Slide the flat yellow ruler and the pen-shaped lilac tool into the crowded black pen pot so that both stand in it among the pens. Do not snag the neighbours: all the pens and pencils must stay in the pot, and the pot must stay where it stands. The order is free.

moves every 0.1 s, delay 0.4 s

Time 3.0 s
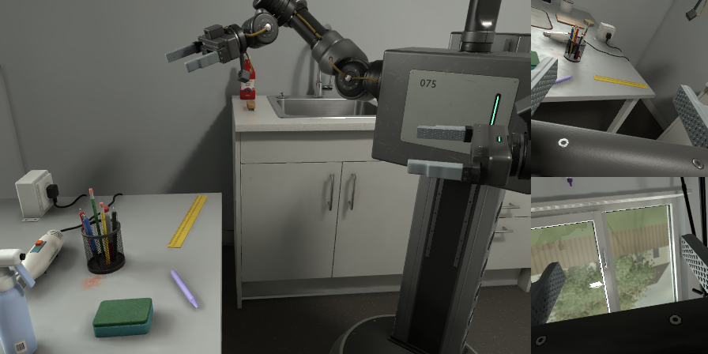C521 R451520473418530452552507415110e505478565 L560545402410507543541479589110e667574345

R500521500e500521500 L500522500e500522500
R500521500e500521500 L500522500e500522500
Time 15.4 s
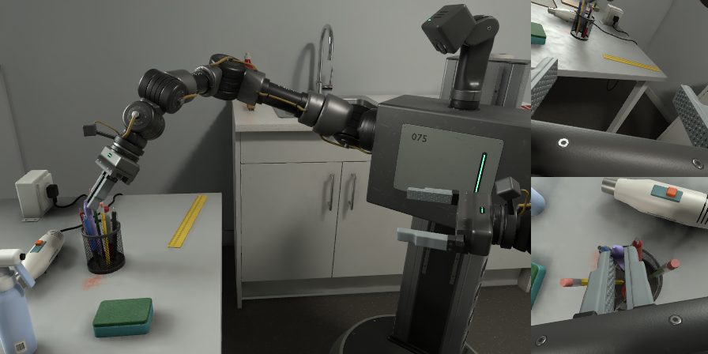C521 R407594440450577460439502580010e473534520 L560574402410507543541479589110e667603345

hold
R500500500500500500510
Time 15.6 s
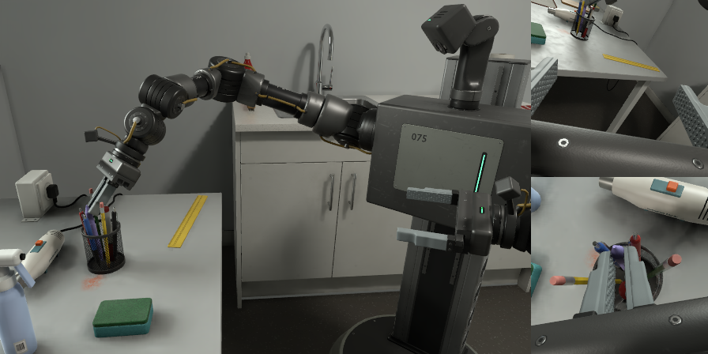C521 R407596440450577460440502580010e472535521 L560574402410507543541479589110e667603345

R500500500500500500504
hold
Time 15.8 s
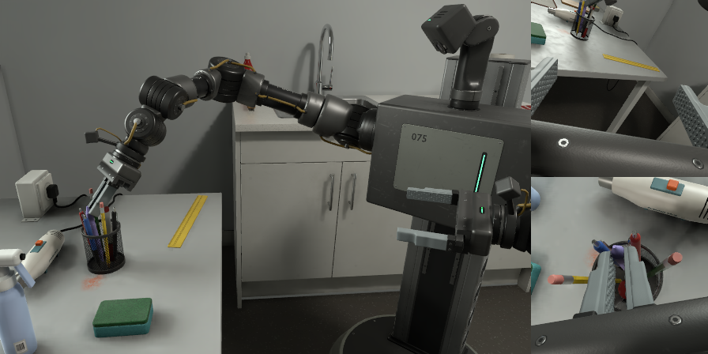C521 R407597440450577460439502580010e472536521 L560574402410507543541479589110e667603345

hold
R500498500
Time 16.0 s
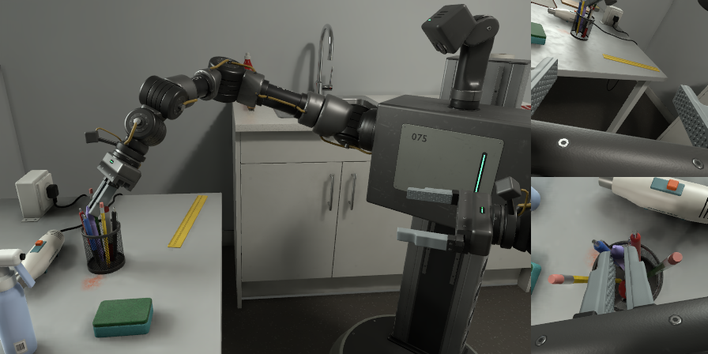C521 R407597440450577460439502580010e472536521 L560574402410507543541479589110e667603345

R500490499
R500481499500500500504
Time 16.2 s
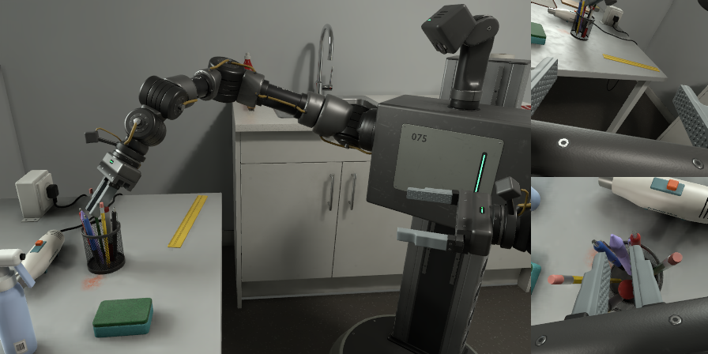C521 R407597440450577460439502580014e472536521 L560574402410507543541479589110e667603345

R501471501
R503467503500500500515
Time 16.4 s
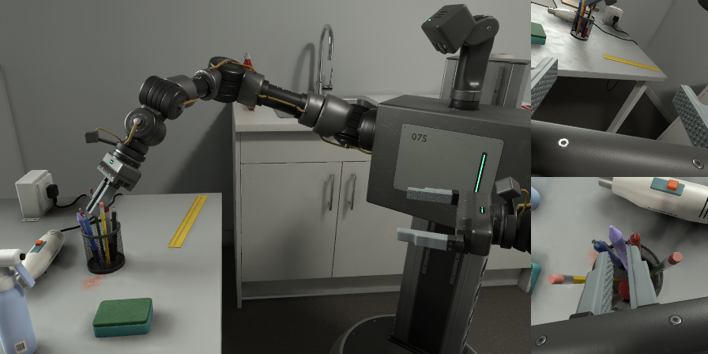C521 R407597440450577460439502580014e472536521 L560574402410507543541479589110e667603345

R505467505
R507472505
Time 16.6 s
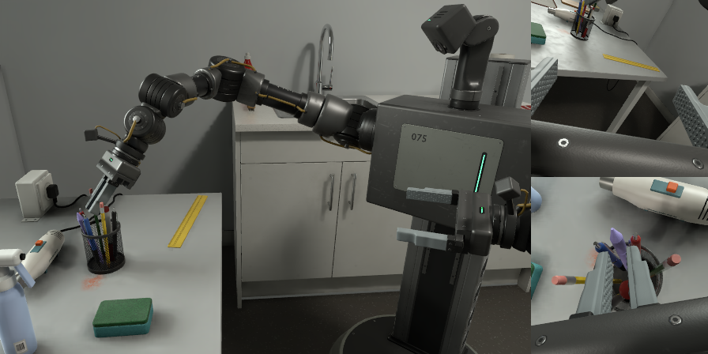C521 R407594440450577460439503580014e472535521 L560574402410507543541479589110e667603345

R505483504
hold
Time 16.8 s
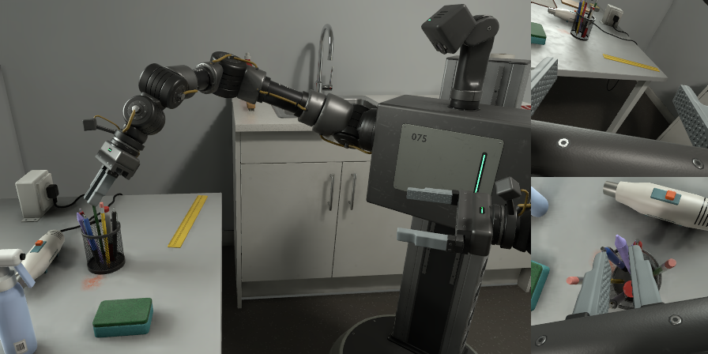C521 R407588440450577460439503580025e473532520 L560574401410507543541479589110e667603345

hold
hold
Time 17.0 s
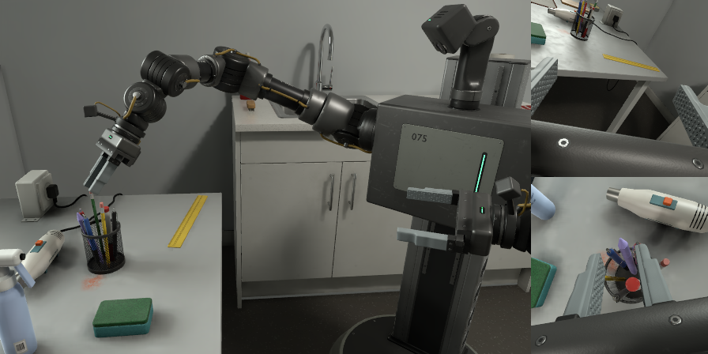C521 R408583441450577460439503579029e475529521 L560574402410507543541479589110e667603345

R502494502506498499505
R504488504512496498510
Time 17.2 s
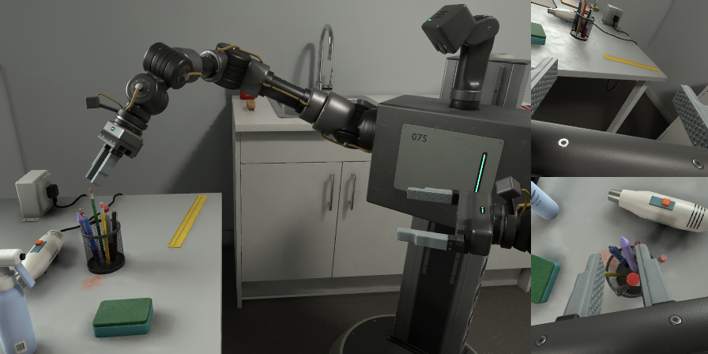C521 R409579442451577460439503579029e476527522 L560574402410507543541479589110e667603345

R507485507516494498500
R510489511517493497506
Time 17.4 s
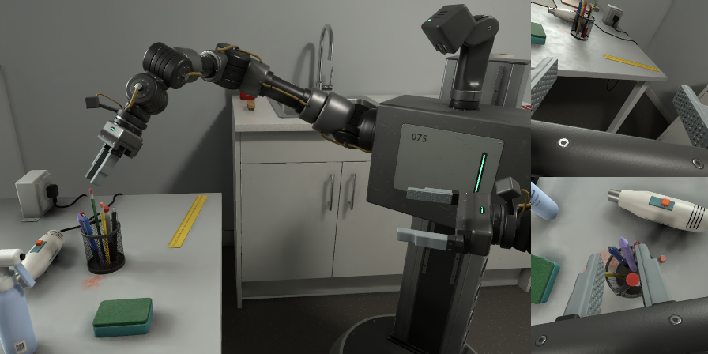C521 R409579442451577460439503579029e476527522 L560574402410507543541479589110e667603345

R513493516518493496500
R515496519518493495506
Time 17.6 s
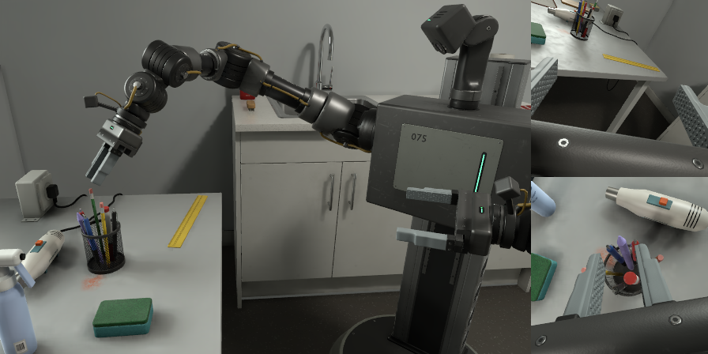C521 R409577442452579463438499578033e476526521 L560574402410507543541479589110e667603345

R518500522517493495500
R521503523517492494505e511484490
